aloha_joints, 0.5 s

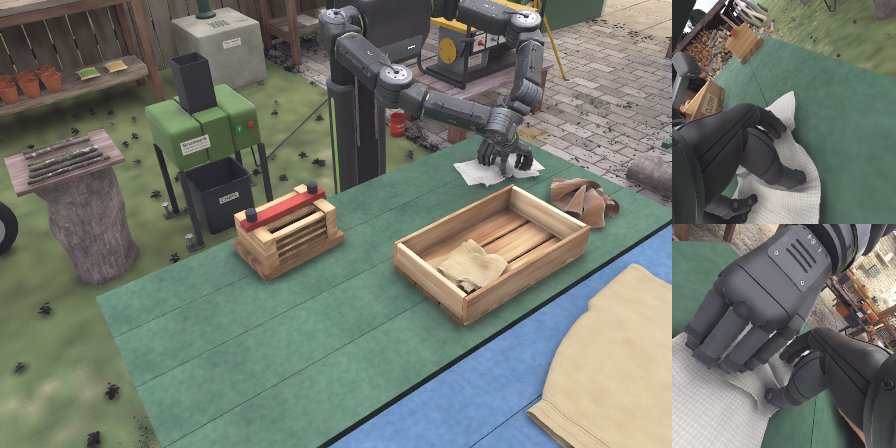R joints 74 9 -89 42 115 -59 -67, 613 -2 13, 0 0 -100, 5 100 0, 44, tips 13 12 104, 17 67 105, 4 70 105, -11 68 102, -23 69 92. L joints 80 23 -102 74 117 -47 -57, 532 6 14, 0 0 -100, 5 100 0, 57, tips 12 -4 104, 18 -75 105, 3 -73 105, -11 -70 102, -23 -71 92. Torso joints 680. Base. Camera 1434 -1149 858, -67 44 -60, 59 81 -6
[1.393, 0.405, -1.777, 1.297, 2.041, -0.823, -0.994, 0.71, 0.012, -0.004, 0.104, 0.018, -0.075, 0.105, 0.003, -0.073, 0.105, -0.011, -0.070, 0.102, -0.023, -0.071, 0.092, 1.299, 0.166, -1.549, 0.738, 2.004, -1.023, -1.168, 0.55, 0.013, 0.012, 0.104, 0.017, 0.067, 0.105, 0.004, 0.070, 0.105, -0.011, 0.068, 0.102, -0.023, 0.069, 0.092, 0.680, 0.000, 0.000, 0.000]

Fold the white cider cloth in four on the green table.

[1.389, 0.400, -1.779, 1.291, 2.039, -0.822, -0.995, 0.00, 0.017, -0.055, 0.089, 0.017, -0.038, 0.097, 0.003, -0.048, 0.101, -0.011, -0.056, 0.102, -0.023, -0.057, 0.091, 1.296, 0.161, -1.550, 0.728, 2.004, -1.025, -1.173, 0.00, 0.015, 0.048, 0.095, 0.017, 0.042, 0.101, 0.004, 0.050, 0.103, -0.011, 0.053, 0.102, -0.023, 0.056, 0.092, 0.679, 0.000, 0.000, 0.000]
